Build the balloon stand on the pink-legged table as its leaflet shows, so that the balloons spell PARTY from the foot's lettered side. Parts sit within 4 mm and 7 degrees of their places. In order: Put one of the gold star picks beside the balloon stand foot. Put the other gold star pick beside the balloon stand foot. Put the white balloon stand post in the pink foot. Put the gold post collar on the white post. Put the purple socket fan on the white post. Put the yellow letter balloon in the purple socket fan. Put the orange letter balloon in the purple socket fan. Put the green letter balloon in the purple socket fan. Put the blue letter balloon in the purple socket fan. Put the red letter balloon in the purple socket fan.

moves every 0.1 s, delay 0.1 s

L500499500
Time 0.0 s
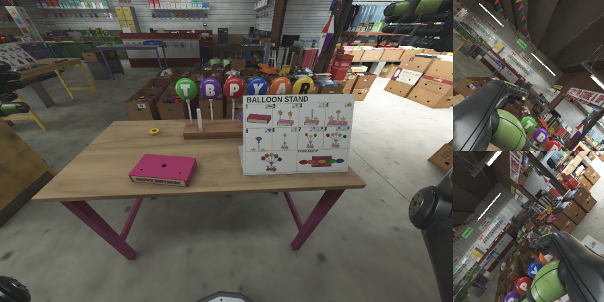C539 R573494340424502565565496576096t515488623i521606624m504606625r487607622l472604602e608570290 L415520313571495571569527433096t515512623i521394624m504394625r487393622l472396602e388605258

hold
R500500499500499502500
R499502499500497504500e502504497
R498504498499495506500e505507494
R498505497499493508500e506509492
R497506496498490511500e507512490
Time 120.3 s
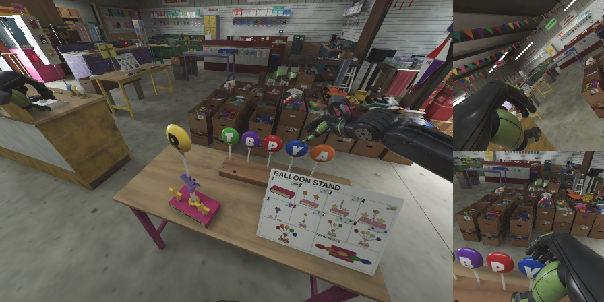C539 R579581379452580537545486588064t515507625i521586625m504586625r487586622l472589609e626554270 L365546363491577564511564424022t516472625i524435626m506434625r490460566l479461560e369550242

R546521513
R546523514500499500500
R544524514
R543524515500499500500
R540524514
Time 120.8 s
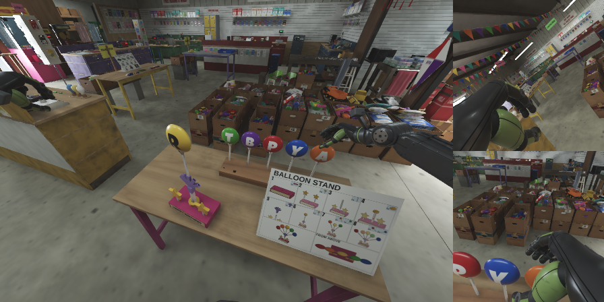C539 R604593387451580536543486589064t515507625i521586625m504586625r487586622l472589609e625559272 L365546363491577564511564424022t516472625i524435626m506434625r490460566l479461560e369550242

R534522512501499500500
R527518509
R518514506
R510508503500500499500
R504503501
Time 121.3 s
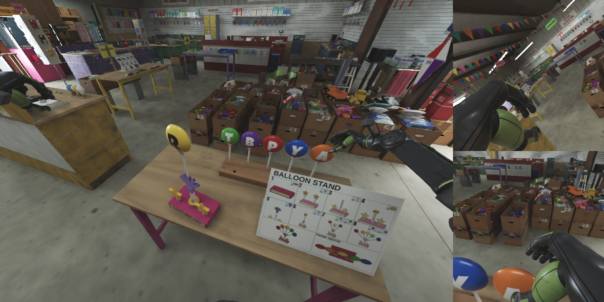C539 R620605393450579535542486590064t515507625i521586625m504586625r487586622l472589609e617567280 L365546363491577564511564424022t516472625i524435626m506434625r490460566l479461560e368550241

hold
hold
hold
R498503498
R494508498
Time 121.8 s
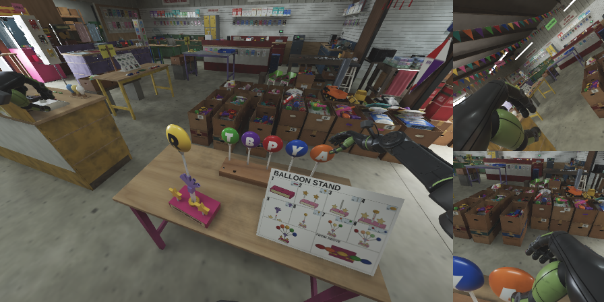C539 R621606394451580535542486590064t515507625i521586625m504586625r487586622l472589609e616568282 L365546363491577564511564424022t516472625i524435626m506434625r490460566l479461560e369550241

R490515499501501500500
R487519500
R488517501
R490512501t500504500i500494500m500495500r500495500l500494500
R495506501
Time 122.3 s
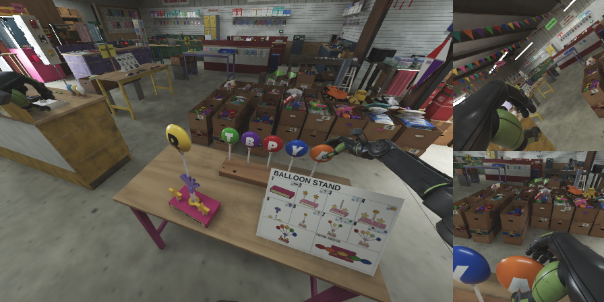C539 R616614395451579536543485589064t515507625i521586625m504586625r487586622l472589609e616572281 L365546363491577564511564424022t516472625i524435626m506434625r490460566l479461560e369550242

R497503500m500495500r500495500
R499501499t500504500i500495500m500495500r500495500l500495500
Ri500495500m500495500r500495500l500495500
Rt500504500i500495500m500495500r500495500l500495500
Rt500504500i500495500m500495500r500495500l500495500
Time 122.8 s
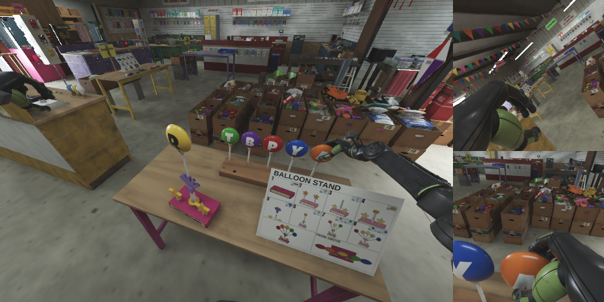C539 R614616395451579536543485589049t515513625i521577625m504578625r487578622l472579609e615573281 L365546363491577564511564424022t516472625i524435626m506434625r490460566l479461560e369550241

Rt500504500i500495500m500495500r500495500l500495500
Rt500505500i500495500m500495500r500495500l501495500
Rt500501500i500499500m500495500r500495500l501495500
Ri500501500m500495500r500495500l500495500
Rt500505499i500498500m500500499r500495500
